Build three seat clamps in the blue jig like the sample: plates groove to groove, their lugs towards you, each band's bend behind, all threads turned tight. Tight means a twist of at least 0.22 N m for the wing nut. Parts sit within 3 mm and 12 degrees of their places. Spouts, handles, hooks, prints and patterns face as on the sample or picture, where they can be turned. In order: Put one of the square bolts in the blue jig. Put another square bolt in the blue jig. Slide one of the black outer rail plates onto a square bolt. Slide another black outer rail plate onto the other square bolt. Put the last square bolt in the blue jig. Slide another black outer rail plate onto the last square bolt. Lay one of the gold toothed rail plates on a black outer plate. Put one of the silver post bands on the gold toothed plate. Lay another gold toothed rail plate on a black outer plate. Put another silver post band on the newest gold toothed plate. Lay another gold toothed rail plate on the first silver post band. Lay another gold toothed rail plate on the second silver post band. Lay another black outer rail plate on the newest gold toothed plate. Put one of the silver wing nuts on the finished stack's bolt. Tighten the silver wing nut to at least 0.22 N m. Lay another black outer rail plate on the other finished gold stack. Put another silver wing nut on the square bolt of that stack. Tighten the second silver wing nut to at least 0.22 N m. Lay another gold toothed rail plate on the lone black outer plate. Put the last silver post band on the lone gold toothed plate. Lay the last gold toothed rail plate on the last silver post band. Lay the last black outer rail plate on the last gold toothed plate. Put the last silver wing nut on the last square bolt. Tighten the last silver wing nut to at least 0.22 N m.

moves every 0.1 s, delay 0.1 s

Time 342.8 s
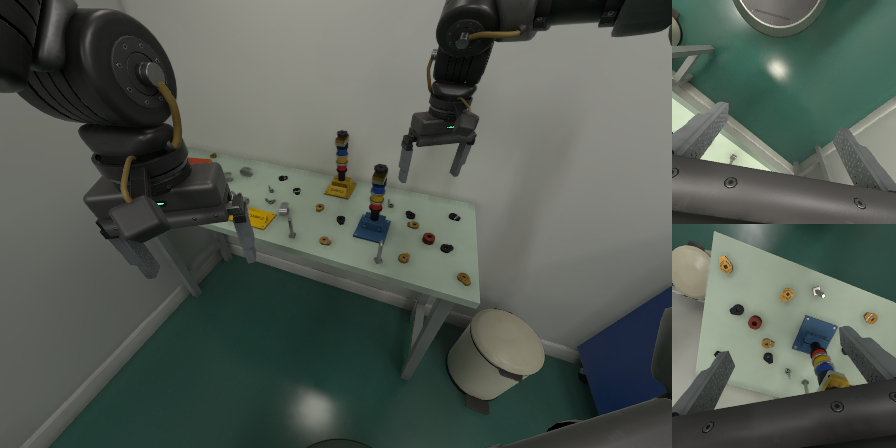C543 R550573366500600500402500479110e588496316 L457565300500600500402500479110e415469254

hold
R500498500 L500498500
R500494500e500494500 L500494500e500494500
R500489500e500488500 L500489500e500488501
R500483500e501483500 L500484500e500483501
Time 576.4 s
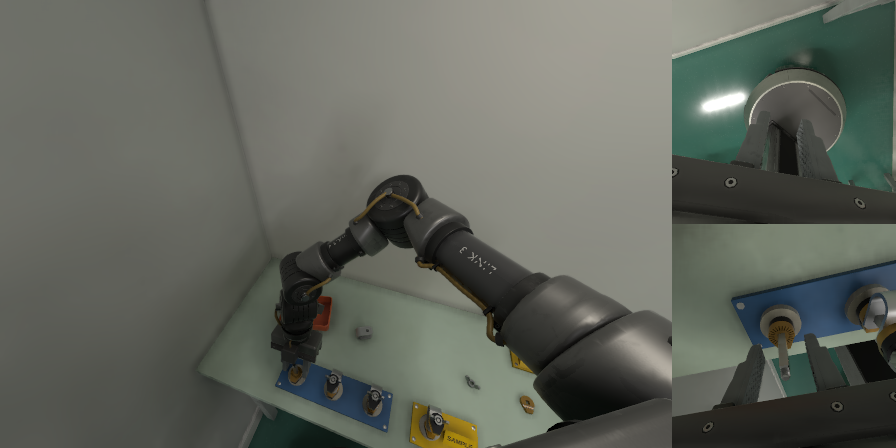C543 R475673304491595471595500470043e530568334 L430686248500600500574500567030e421636172

R524477513504472500500
R541493523507456500500
R548503528508447501500e507485503
R550508530508444503500e521500507
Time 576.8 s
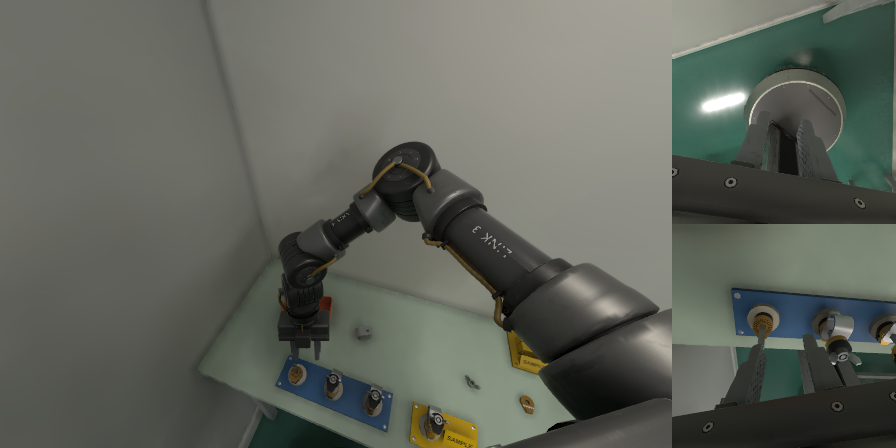C543 R485663309502597475599501511040e531555335 L430686248500600500574500567030e421636172

R551510531508443505500e537511511
R550511530507443506500e549515511 Le500499500
R549512529505443507500e552509509
R545514527504445508500 Le500500500
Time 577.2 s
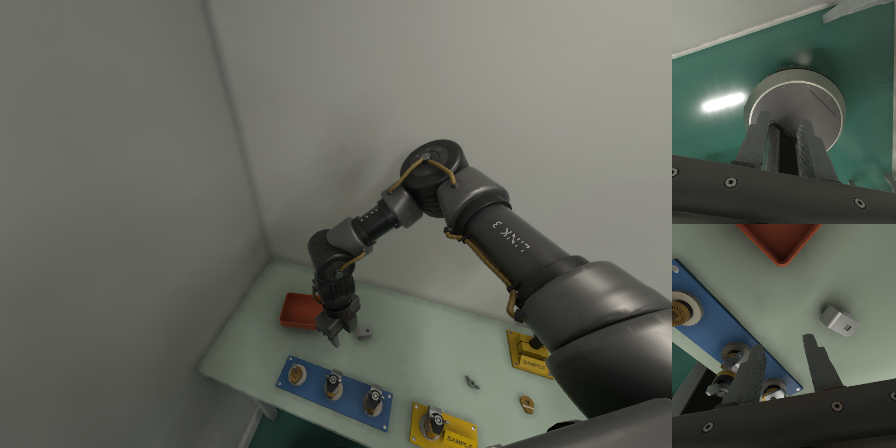C543 R510668324508600495547501588040e552558340 L430685248500600500574500567030e421636172

R532517519502455507500e547511502
R520519512501467505500e540527498
R510514505500483502500e523520498
R503504502e507506499
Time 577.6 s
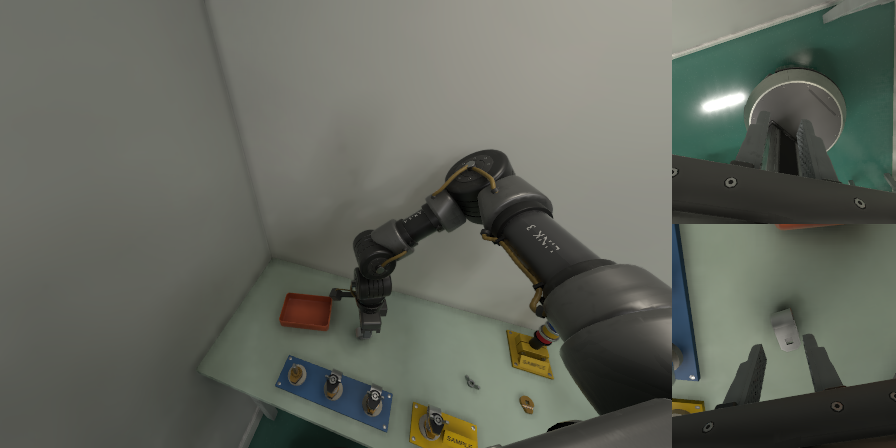C543 R522675332500600500489500599040e567565340 L429686248500600500574500567030e421636172

R499500500500499500500
hold
hold
hold
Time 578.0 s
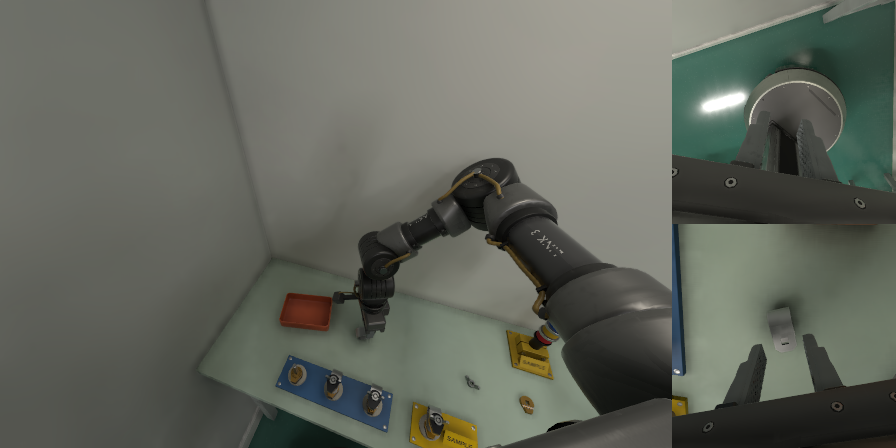C543 R523676332500600500487500599040e568566340 L430686248500600500574500567030e421636172

hold
R499514500e503520497
R499527500500501500500e503531495
R501527500
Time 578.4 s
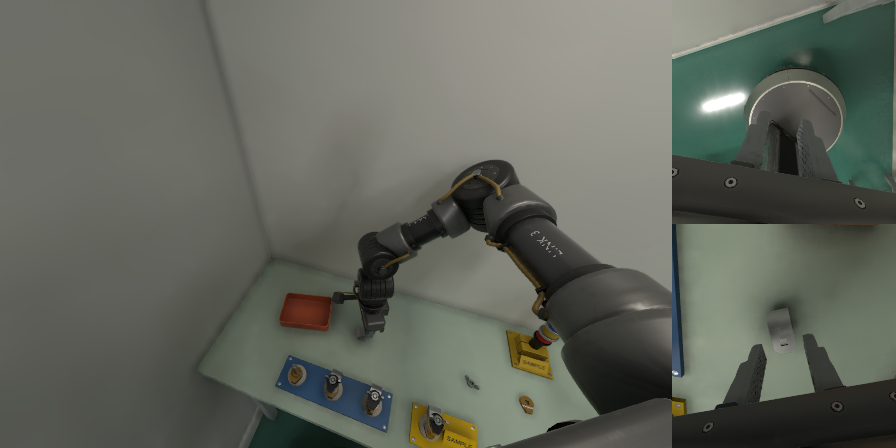C543 R522678332500600500487500599040e569569340 L430686248500600500574500567030e421636172

R500519501500500500461
R500511499
R499504499
hold
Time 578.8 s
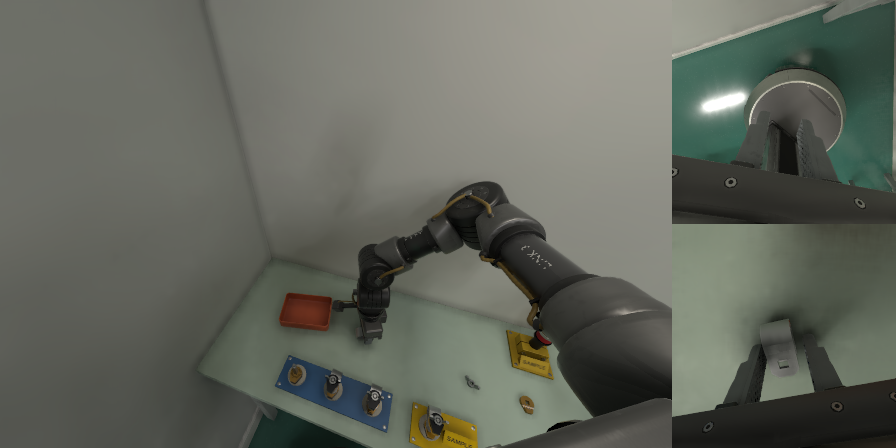C543 R522687332500600499488501599033e568576338 L430686248500600500574500567030e421636172

hold
hold
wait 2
R497488498501508500500
R491476494500518500500
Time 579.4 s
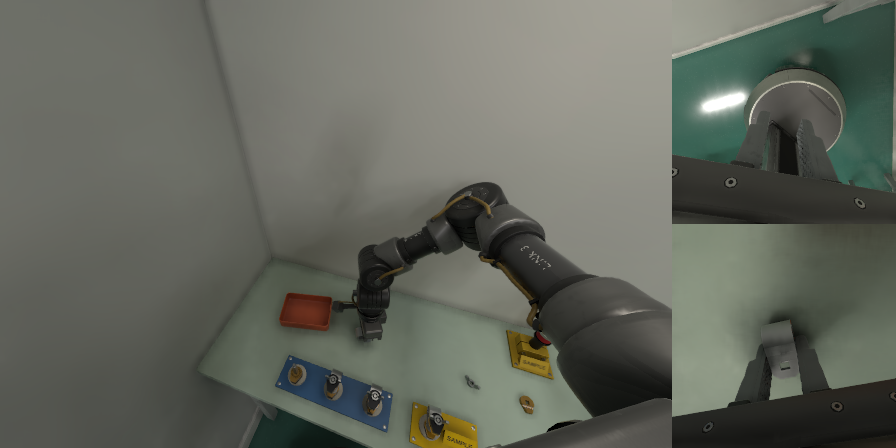C543 R522687332500600500488500599025e568577338 L430686248500600500574500567030e421636172

R477471486500533500500e490497501
R463472479500546500500e476502500
R455475475500553500500e463502499
R453477473499555500500e457502497
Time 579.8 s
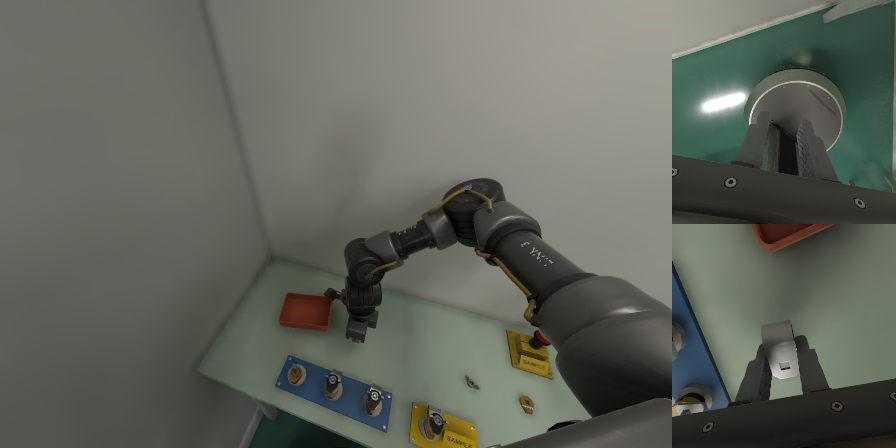C543 R512676327500600500535500594025e563575339 L429686248500600500574500567030e421636172

R452479472499556500500e455503495
R453479472500556500500e452502492
R452480472500556500500e445489490
R452483473500555500500e441471488
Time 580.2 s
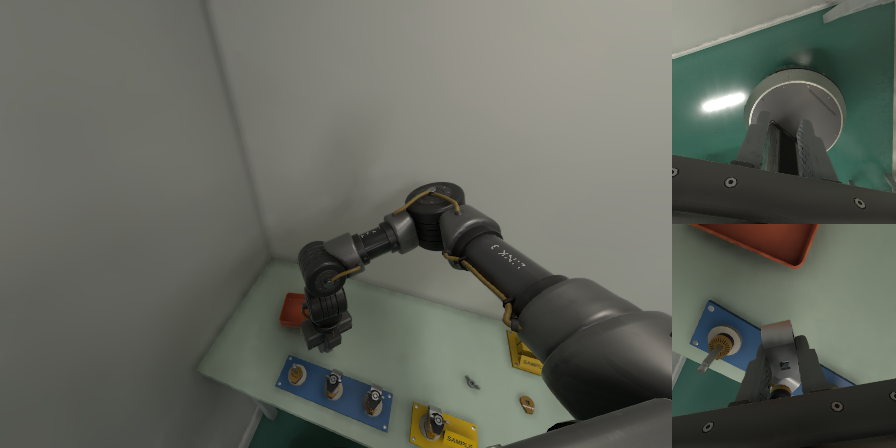C543 R492666314500600500593501537025e544575336 L430686248500600500574500567030e421636172

R462494478500545500500e450473487
R477507487500529500500e470492489
R490509495499515501500
R499504499499506501500
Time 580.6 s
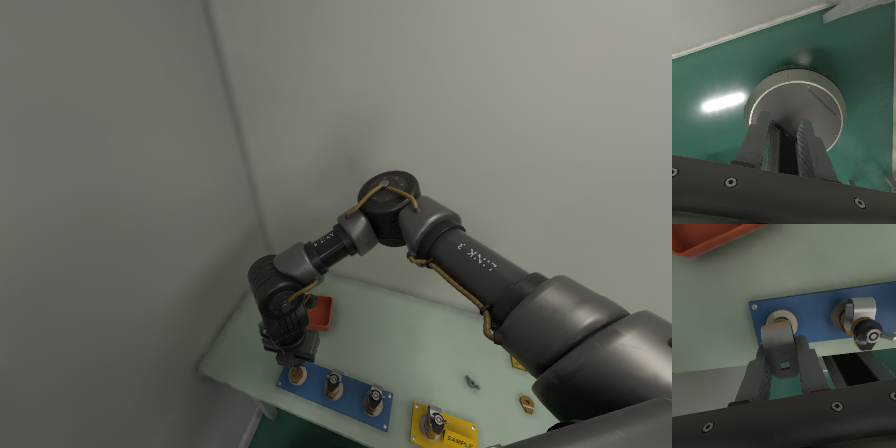C542 R476663305500600500596500473025e524567332 L430686248500600500574500567030e421636172

hold
hold
hold
hold
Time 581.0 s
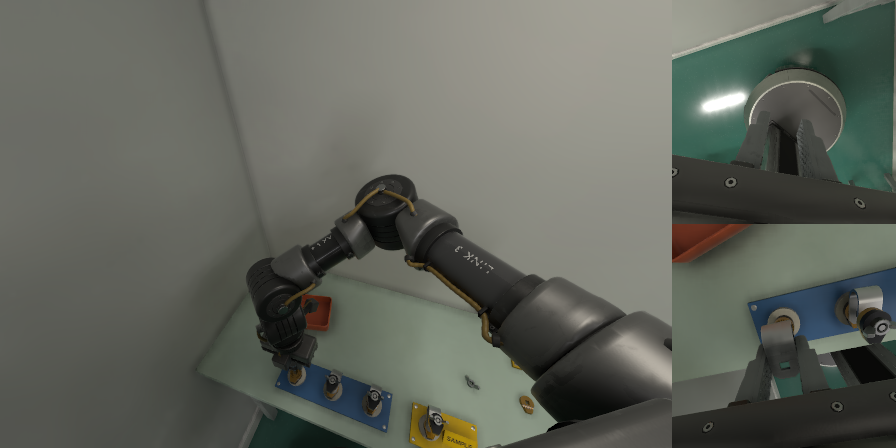C543 R475664305499600499595501468025e523568331 L429686248500600500574500567030e420636172

R500501501
R500503501
R500504500
R500505499
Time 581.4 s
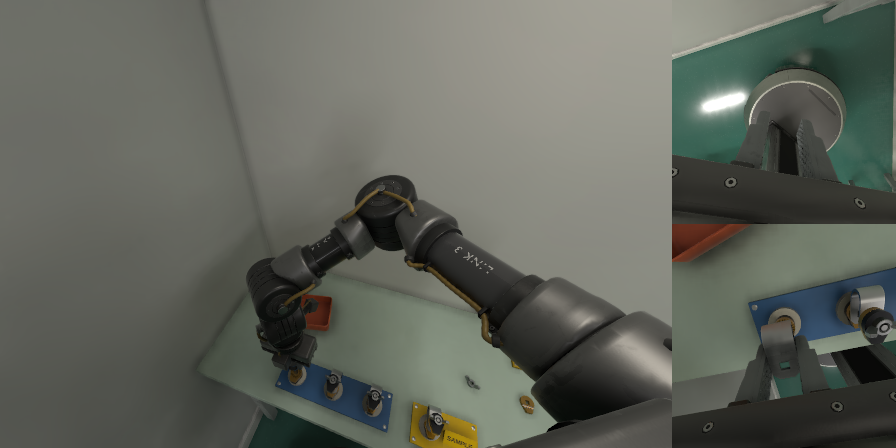C543 R475665305499600499595501468025e523569331 L430686248500600500574500567030e421636172

R500508500
R500510500501500500500
R500512500
R500513500
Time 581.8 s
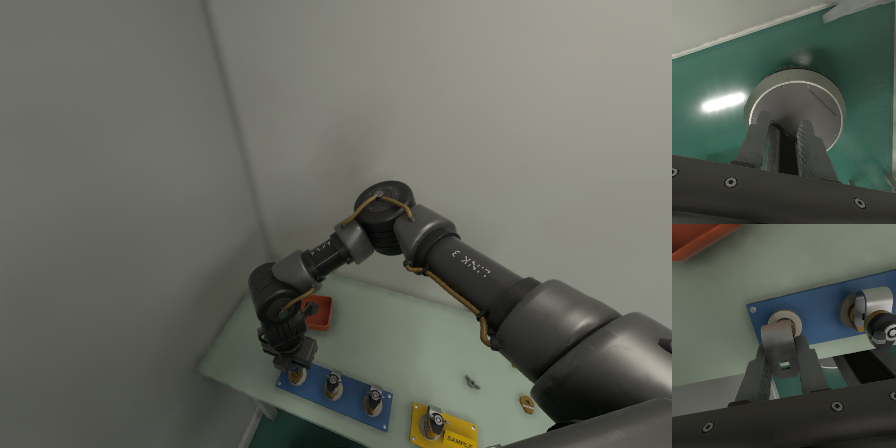C543 R475669305499600500595501468025e523571330 L430686248500600500574500567030e421636172

R500514500
R500514500500500500500
R500513500
R500511500
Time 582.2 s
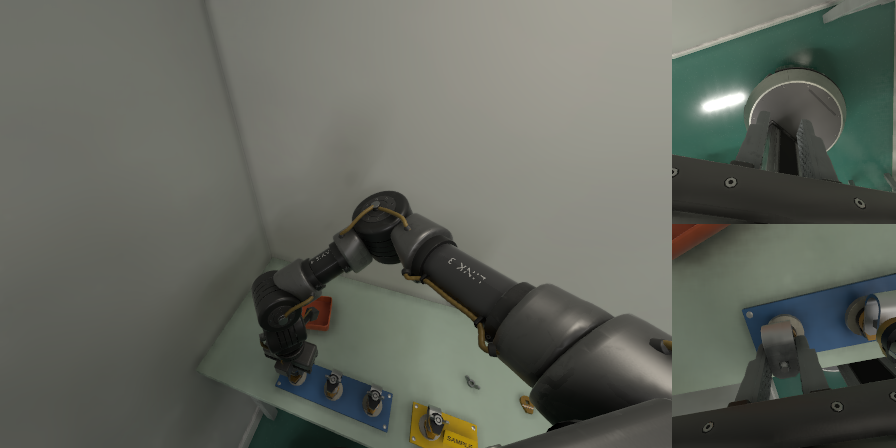C543 R475675305499600500595501468025e523576329 L430686248500600500574500567030e421636172

R500508500
R500505499
R500502500
hold
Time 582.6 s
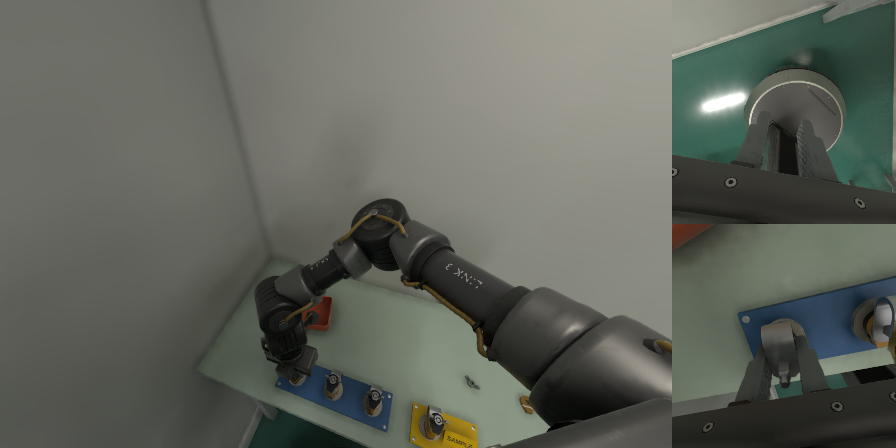C543 R475679305499600500595501468025e522579328 L430686248500600500574500567030e421636172

hold
R500500500500500500513
hold
hold
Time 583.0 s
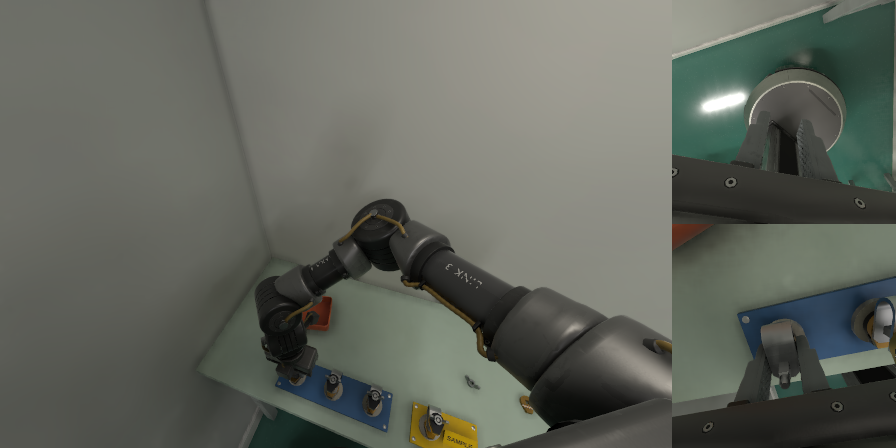C543 R475679305499600500595500468033e522579328 L430686248500600500574500567030e421636172

hold
R500492500
R500476500
R503463500500502500514
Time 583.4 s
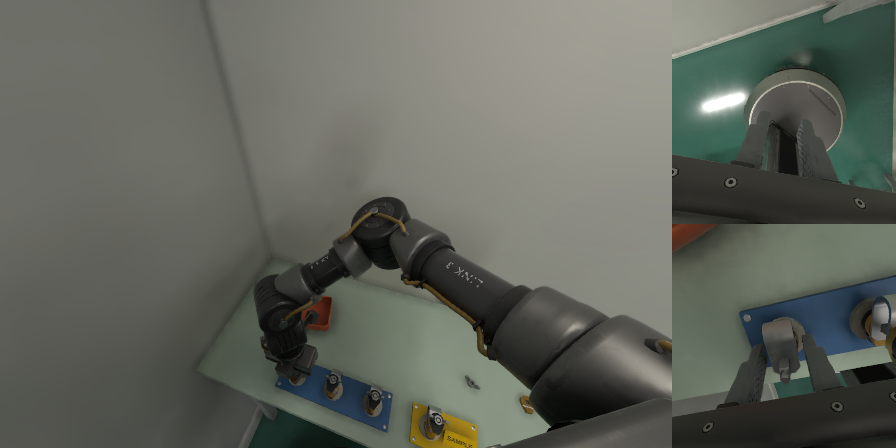C543 R475674305499600500595501468038e523576329 L430686248500600500574500567030e421636172

R507457500500505500500
R521463501500509500500e517472512
R541477502500514499500e529475515
R555492503499517499500e540481516
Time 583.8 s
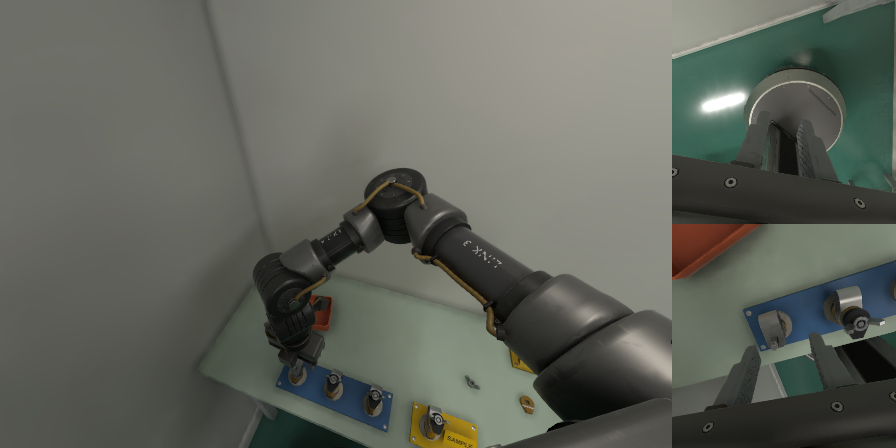C543 R482660305499600501591501459052e527566333 L430686248500600500574500567030e421636172

R563501503499518500500e550492515
R566506503500518500500
R565507503500518500500
R564507502499519499500
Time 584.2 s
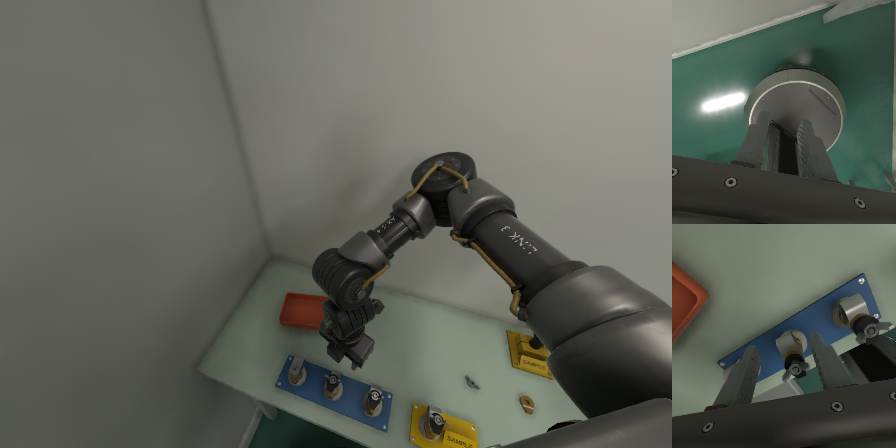C543 R509660306499600501576501436052e548562339 L430686248500600500574500567030e421636172

R565508502499519499500e571513498
R564508503500518500500e575510492
R565507503500518500500
R565507502500518499500
